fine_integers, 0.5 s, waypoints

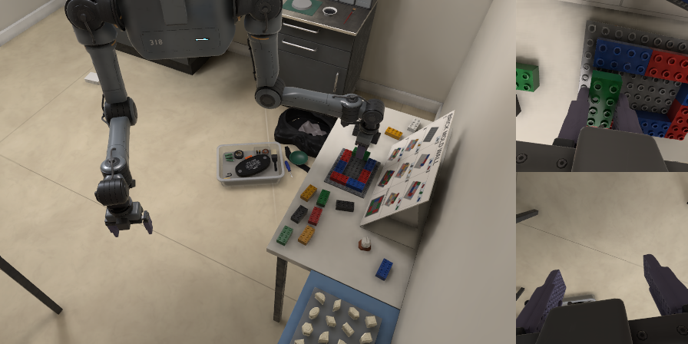R 469 -206 119, 0 0 -100, 0 -100 0, 94. L 169 613 58, 0 0 -100, 82 -57 0, 30. Base. Camera 1117 143 1193, -62 5 -79, 9 100 -1
46868,-20577,11878,31416,0,-1,9400,16868,61298,5844,27839,14557,23,3029,0,0,0

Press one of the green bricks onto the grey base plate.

46791,-20565,11925,31416,0,-1,9400,16669,61316,4444,27755,14735,-7,30,12,11,-3
